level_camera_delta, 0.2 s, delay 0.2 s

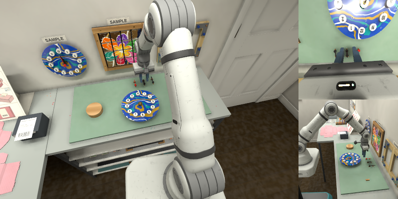R -31 636 624, 0 100 0, -96 0 -27, 26. Base. Head -7 53. Camera 748, 0 80 60, 100 0 0

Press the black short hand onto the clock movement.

R499542547500506500498 B500500500 E500500
